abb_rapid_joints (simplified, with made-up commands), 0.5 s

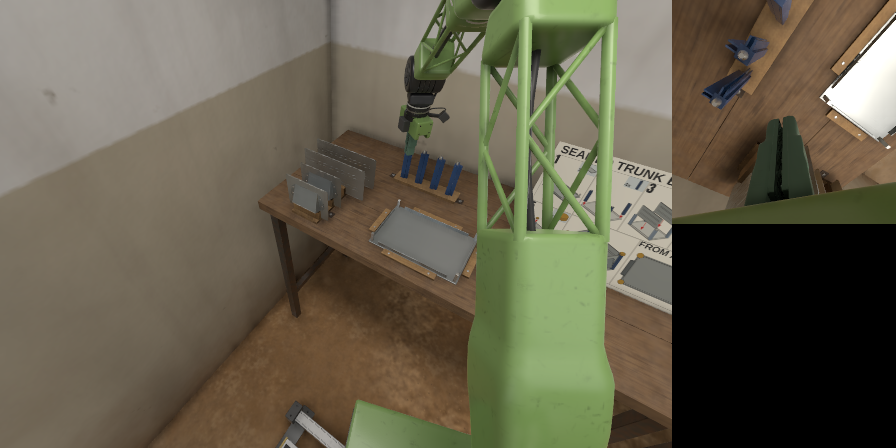R joints -16 39 94 0 47 73, 866 226 150, 0 0 -100, -84 -54 0, 2. Torso joints 605. Camera 17 217 706, 66 19 -73, 28 -96 0
MoveAbsJ [-15.7,38.9,94.2,0.1,46.9,73.2], v10, fine, tool0;
g_MoveTo 2.1;
Set_torso [604.7];

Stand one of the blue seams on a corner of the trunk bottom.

MoveAbsJ [-14.8,42.1,86.3,0.1,51.7,45.0], v150, fine, tool0;
g_MoveTo 46.1;
